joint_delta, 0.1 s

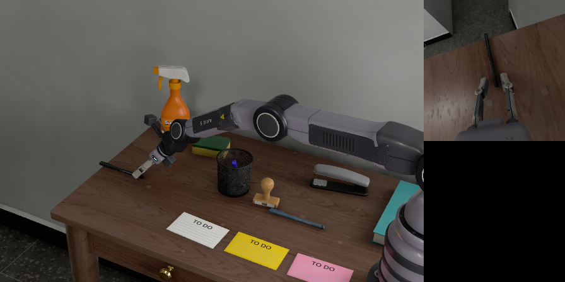R joints -34 90 33 -154 -19 -32, 593 435 27, 44 47 -76, 70 -71 -3, 25. Camera -758 697 972, 80 -27 -53, -31 -95 2

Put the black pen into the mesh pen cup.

R498541424452470550500
